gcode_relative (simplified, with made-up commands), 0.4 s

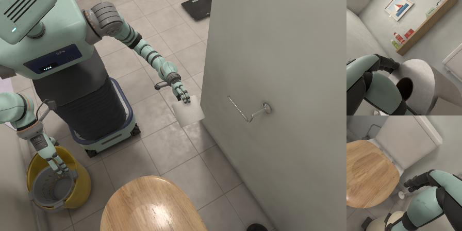R 549 -99 358, 0 0 -100, 100 0 0, 81, tips 13 -10 103, 18 89 104, 3 90 105. L 505 378 227, 91 -7 -40, -40 2 -92, 81, tips 13 13 101, 18 -88 103, 3 -89 105. Camera 931 132 1023, -44 20 -88, 48 87 -5

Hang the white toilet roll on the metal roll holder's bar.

T1 G91 G1 X0.0 Y-0.1 Z0.0
T2 G91 G1 X-39.3 Y82.5 Z8.1 A-0.7 B-13.9 C2.6 S73.8
